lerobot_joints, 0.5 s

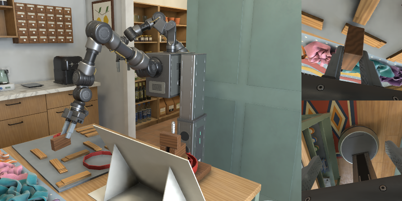R joints 149 -7 -132 99 -31 51 -159, 454 -13 354, 0 0 -100, 0 -100 0, 110. L joints -10 126 -66 116 -13 -20 10, 181 751 132, 5 51 -86, -100 5 -3, 27. Torso joints 737. Base. Camera -797 1483 563, 54 -81 -22, -83 -56 0
{"right_j1.pos": 149.4, "right_j2.pos": -7.0, "right_j3.pos": -131.6, "right_j4.pos": 99.2, "right_j5.pos": -30.6, "right_j6.pos": 51.1, "right_j7.pos": -158.5, "right_grip.pos": 100, "left_j1.pos": -9.7, "left_j2.pos": 125.9, "left_j3.pos": -65.9, "left_j4.pos": 115.6, "left_j5.pos": -13.5, "left_j6.pos": -19.9, "left_j7.pos": 10.4, "left_grip.pos": 25, "t1.pos": 737.1, "forward.pos": 0.0, "left.pos": 0.0, "turn_left.pos": 0.0}

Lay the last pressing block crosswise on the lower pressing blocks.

{"right_j1.pos": 149.4, "right_j2.pos": -7.0, "right_j3.pos": -131.6, "right_j4.pos": 99.2, "right_j5.pos": -30.5, "right_j6.pos": 51.1, "right_j7.pos": -158.5, "right_grip.pos": 100, "left_j1.pos": -1.3, "left_j2.pos": 138.5, "left_j3.pos": -82.8, "left_j4.pos": 126.9, "left_j5.pos": -11.6, "left_j6.pos": -11.0, "left_j7.pos": 24.3, "left_grip.pos": 1, "t1.pos": 736.7, "forward.pos": 0.1, "left.pos": 0.0, "turn_left.pos": 0.0}
